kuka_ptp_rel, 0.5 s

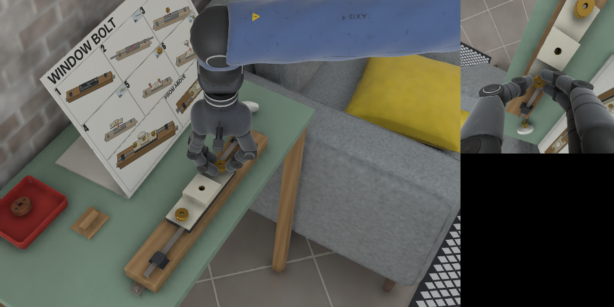R joints -22 116 6 91 -71 24 97, 623 -786 68, 0 0 -100, 100 7 0, 14, tips 0 -18 176, 15 15 177, -15 21 178. Torso joints 450. Base. Camera 466 -67 992, 12 -62 -77, -98 -19 0

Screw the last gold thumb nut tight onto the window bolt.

PTP_REL {A1 0.14, A2 0.30, A3 -0.37, A4 0.12, A5 0.40, A6 0.27, A7 22.84}
GRIP(0.4)
SET_thumb({thumb_x 0.0, thumb_y 12.2, thumb_z -7.0})
SET_index({index_x 0.0, index_y -9.6, index_z -4.6})
SET_middle({middle_x 0.0, middle_y -10.5, middle_z -4.5})
SET_torso({t1 -1.6})
